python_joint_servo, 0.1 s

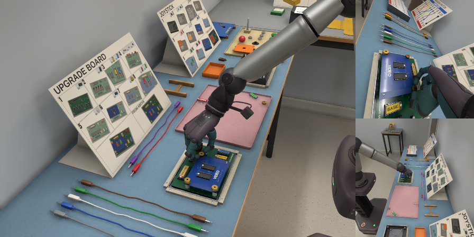R joints 18 28 30 107 31 26 -73, 523 143 29, 0 0 -100, 59 80 0, 8, tips 15 31 106, 21 63 108, 7 45 69, -10 41 63, -21 40 57. Torso joints 597. Base. Camera 276 859 693, 33 -75 -57, -92 -39 -3
arm.servo_j([0.322, 0.486, 0.526, 1.863, 0.543, 0.455, -1.280])
arm.gripper.move(0.008)
arm.move_thumb(0.015, 0.031, 0.106)
arm.move_index(0.021, 0.063, 0.108)
arm.move_middle(0.007, 0.045, 0.069)
arm.move_ring(-0.010, 0.041, 0.063)
arm.move_little(-0.021, 0.040, 0.057)
torso.move(0.597)
base.move(0.000, 0.000, 0.000)

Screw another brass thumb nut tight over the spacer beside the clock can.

arm.servo_j([0.322, 0.486, 0.526, 1.864, 0.542, 0.454, -1.279])
arm.gripper.move(0.003)
arm.move_thumb(0.007, 0.034, 0.106)
arm.move_index(0.029, 0.059, 0.108)
arm.move_middle(0.007, 0.045, 0.068)
arm.move_ring(-0.010, 0.041, 0.062)
